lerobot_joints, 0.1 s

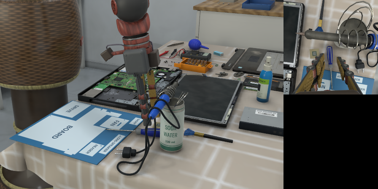R joints 59 67 -5 77 12 35 -54, 454 -636 64, 16 -4 -99, -24 -97 0, 36. Torso joints 258. Base. Camera 416 -1443 457, 2 92 -39, 100 -2 1
{"j1.pos": 58.8, "j2.pos": 66.9, "j3.pos": -5.1, "j4.pos": 77.1, "j5.pos": 12.3, "j6.pos": 34.5, "j7.pos": -54.5, "grip.pos": 27, "t1.pos": 258.3, "forward.pos": 0.0, "left.pos": 0.0, "turn_left.pos": 0.0}

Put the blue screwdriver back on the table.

{"j1.pos": 58.4, "j2.pos": 69.2, "j3.pos": -4.7, "j4.pos": 75.0, "j5.pos": 12.4, "j6.pos": 34.2, "j7.pos": -54.8, "grip.pos": 27, "t1.pos": 258.2, "forward.pos": 0.0, "left.pos": -0.1, "turn_left.pos": 0.0}
